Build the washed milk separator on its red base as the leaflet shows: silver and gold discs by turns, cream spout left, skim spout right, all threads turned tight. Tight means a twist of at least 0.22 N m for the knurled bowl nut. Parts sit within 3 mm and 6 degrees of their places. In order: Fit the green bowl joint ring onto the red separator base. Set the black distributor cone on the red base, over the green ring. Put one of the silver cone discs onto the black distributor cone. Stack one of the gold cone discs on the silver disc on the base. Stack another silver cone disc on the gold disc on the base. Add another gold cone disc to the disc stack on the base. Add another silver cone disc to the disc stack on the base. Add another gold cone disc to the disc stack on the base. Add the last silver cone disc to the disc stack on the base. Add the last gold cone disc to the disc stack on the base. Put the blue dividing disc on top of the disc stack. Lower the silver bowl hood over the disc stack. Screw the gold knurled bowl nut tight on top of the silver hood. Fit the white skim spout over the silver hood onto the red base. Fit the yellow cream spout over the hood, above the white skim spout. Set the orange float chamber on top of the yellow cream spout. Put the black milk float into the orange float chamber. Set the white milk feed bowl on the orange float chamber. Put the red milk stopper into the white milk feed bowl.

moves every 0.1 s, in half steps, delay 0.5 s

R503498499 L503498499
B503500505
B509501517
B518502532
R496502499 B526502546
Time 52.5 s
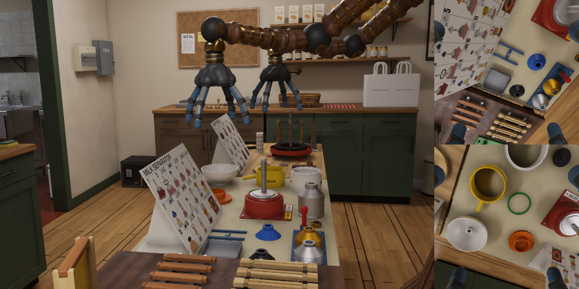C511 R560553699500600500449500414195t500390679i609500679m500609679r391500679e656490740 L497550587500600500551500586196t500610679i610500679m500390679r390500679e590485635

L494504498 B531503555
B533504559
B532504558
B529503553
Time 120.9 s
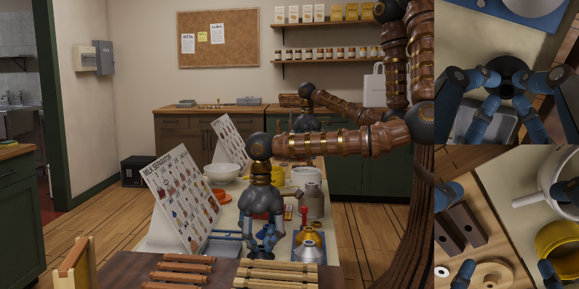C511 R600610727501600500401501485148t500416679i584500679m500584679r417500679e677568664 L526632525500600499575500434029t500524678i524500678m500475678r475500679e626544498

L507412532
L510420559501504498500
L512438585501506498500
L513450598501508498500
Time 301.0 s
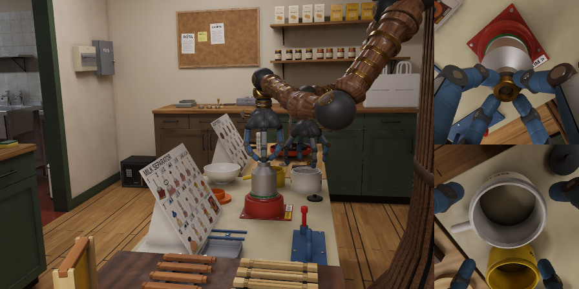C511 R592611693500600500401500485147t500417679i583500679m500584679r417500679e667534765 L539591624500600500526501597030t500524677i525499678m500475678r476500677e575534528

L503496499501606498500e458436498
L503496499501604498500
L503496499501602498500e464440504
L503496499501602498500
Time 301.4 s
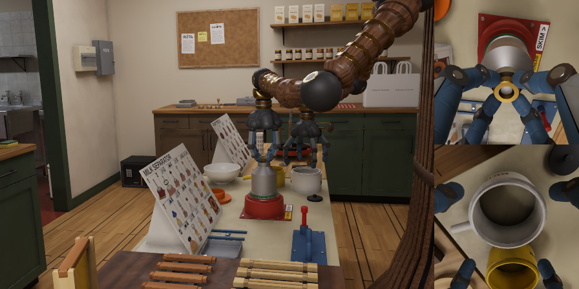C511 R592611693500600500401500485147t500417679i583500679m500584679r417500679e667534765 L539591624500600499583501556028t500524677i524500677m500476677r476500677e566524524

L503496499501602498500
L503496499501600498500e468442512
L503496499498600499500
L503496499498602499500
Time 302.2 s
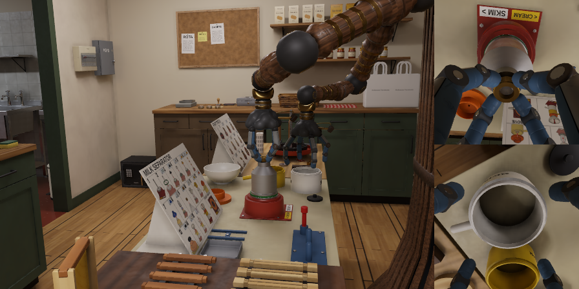C511 R592611693500600500401500485147t500417679i583500679m500584679r417500679e667534765 L539591624500600499546499411028t500524677i524500677m500476677r476500677e549494525

L503496499501600498500
L503496499499600497500
L503496499500600500500e485460522
L503496499500598500500
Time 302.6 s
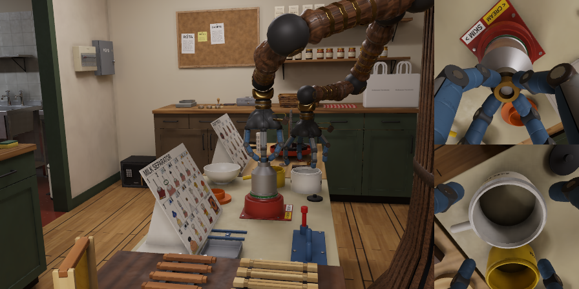C511 R592611693500600500401500485147t500417679i583500679m500584679r417500679e668534765 L539591624500600499470499404028t500524677i524500677m500476677r476500677e544484528

L503496499500596500500
L503496499500596500500e489464524
L503496499500596500500
L503496499500596500500
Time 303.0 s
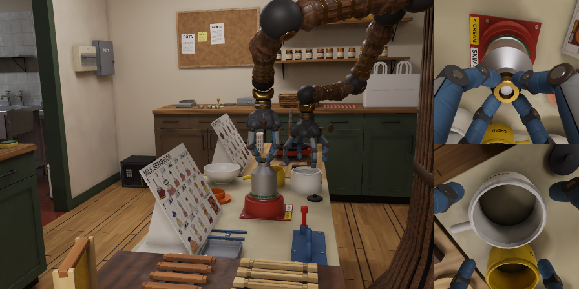C511 R592611693500600500401500485147t500417679i583500679m500584679r417500679e667534765 L539592624500600499417499444028t500524677i524500677m500476677r476500677e542477531

L503496499501598498500e492468521
L503496499501598498500
L503496499500596500500e493468525
L503496499500596500500m499525485r524501487
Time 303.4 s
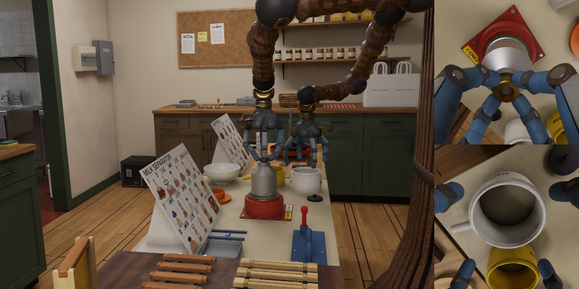C511 R592611693500600500401500485147t500417679i583500679m500584679r417500679e668534765 L539592624499600499403500524028t500524677i524500677m500476677r476500677e539467536

L503496499500578500500
L503496499500540500500
hold
hold
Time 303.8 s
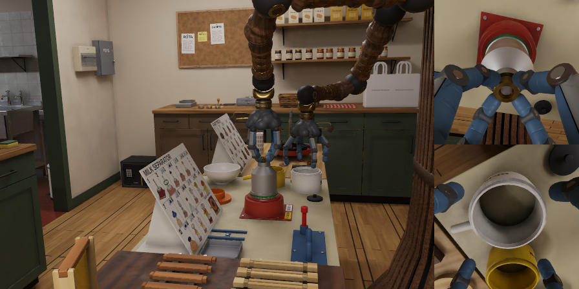C511 R592611693500600500401500485147t500417679i583500679m500584679r417500679e667534765 L539592624500600499437500578028t500524677i524500677m500476677r476500677e538462539

L503496499500498500500t500487493i480500489m500521489r519500490
L503496499500494500500t500495497i492500496m500508496r508500496
L503496499500488500500t500501500i501500500m500499500r499500500
L503496499500478500500t500501500
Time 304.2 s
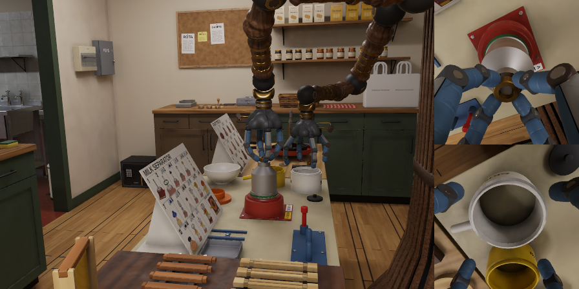C511 R592611693500600500401500485147t500417679i583500679m500584679r417500679e667535765 L539592624500600500487500599028t500524677i524500677m500476677r476500677e537457542

L503498499499450502500t500501500i501499500m499499500r498501500e501514496
L501498498499420502500t500502500i501499500m499499500r498501500
L501498498499406502500t500502500m499498500e504528482
L503500499502404501500i501500499m499499499
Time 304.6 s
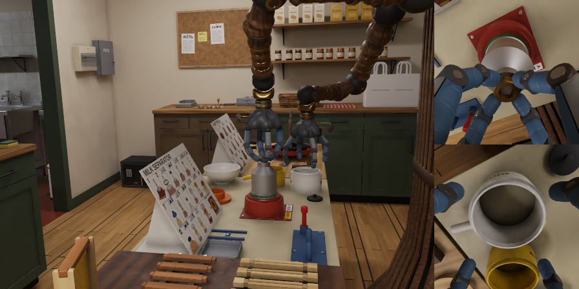C511 R592611693500600500401500485147t500417679i583500679m500584679r417500679e667535765 L539592624500600500485500599029t500524677i525500678m501476678r476500677e537457542

L503500499502402501500i501500499m500498499r498500500e506530483
L503498499499402502500t500502500i502500500m500498500r497499500
L503498499497404501500t500502501i502500501
L503500499500404500500t500502501i502500501m500498501r498500501
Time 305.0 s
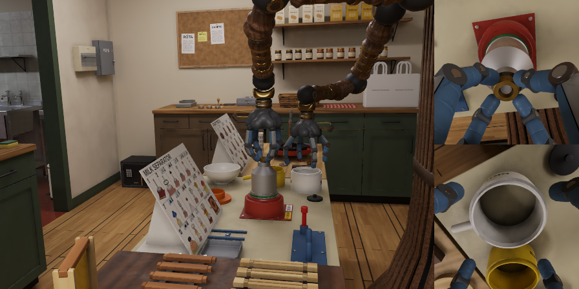C511 R593612693500600500401500485147t500417679i583500679m500584679r417500679e668534765 L539591624500600499442501582035t500527677i527500678m500473678r473501678e538462539

L501500498499404502500t500502501i502500501r498500501e508534484
L501500496499404502500
L503498499500404500500m500499501
L503498499500402500500e514542486
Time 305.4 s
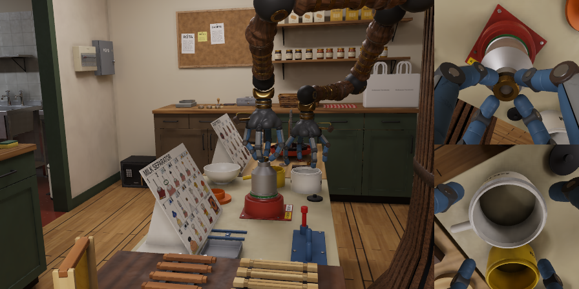C511 R592611693500600500401500485147t500417679i583500679m500584679r417500679e668534765 L539591624500600499402500521038t500529677i529500678m500471677r471500678e539469535

L503500499499400502500
L503500499499400502500e515544488
L503500499499400502500
L501498498499400502500e517544487
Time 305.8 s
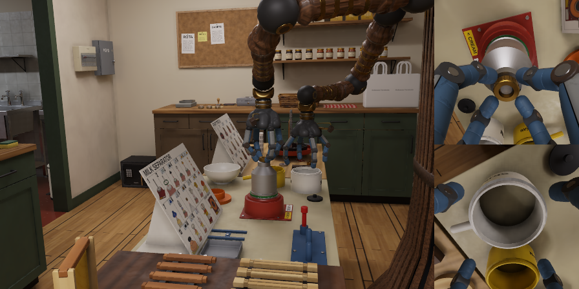C511 R592611693500600500401500485147t500417679i583500679m500584679r417500679e667535765 L539591624500600498409499458041t500531678i530500679m500470678r469500679e541475532

L503498499501400503500
L503500499500398500500e521546489
L503500499500398500500
L501498498499400502500
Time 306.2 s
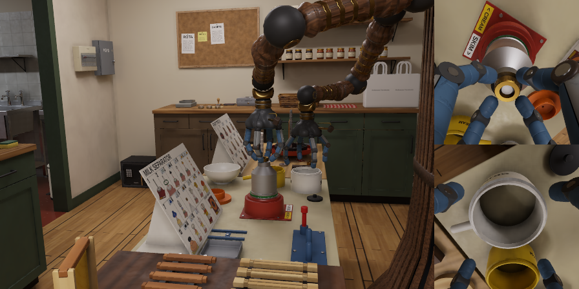C511 R592612693500600500401500485147t500417679i583500679m500584679r417500679e667534765 L539591624501600499473499404043t500531679i531500679m500469679r469500679e546487527

L503498499499400502500e525552494
L502498501499400502500
L503500499499400502500e530554500
L503500499499398502500
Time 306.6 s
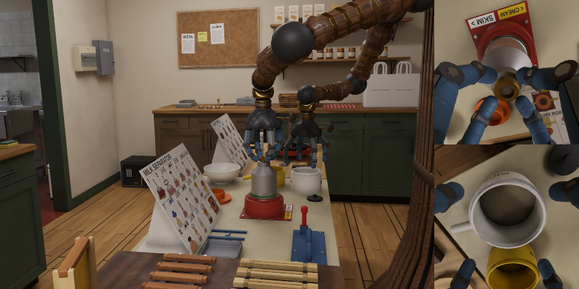C511 R592611693500600500401500485147t500417679i583500679m500584679r417500679e667534765 L539591624501600499548498412043t500531679i531500679m500469679r469500679e551497524

L503498499499396502500e535558504
L503500499499394502500
L503500499499394502500e541562511
L503500499499394502500
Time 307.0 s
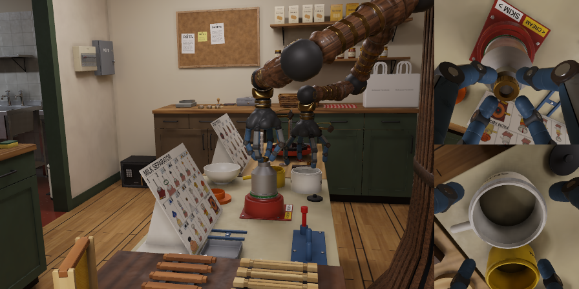C511 R592611693500600500401500485147t500417679i583500679m500584679r417500679e667534765 L539591624501600499596499471043t500531679i531500679m500469679r469500679e557510523

L501498498499394502500e544560518
L503498499499394502500
L503500499499394502500e547558530
L504500499499416502500
